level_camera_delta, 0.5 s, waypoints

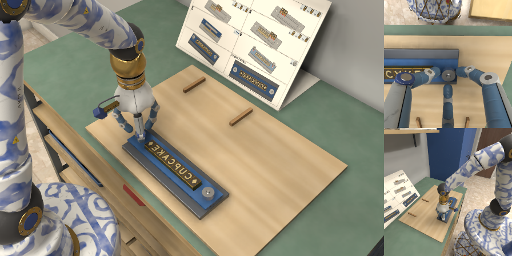R -143 711 680, -1 100 0, -22 0 97, 33, tips 0 -24 146, 22 12 146, -21 12 146. Base. Camera 778, -2 72 69, 100 2 0

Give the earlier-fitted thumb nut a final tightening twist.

R499511500500500500500t500501500i500500500m500500500 B500500500
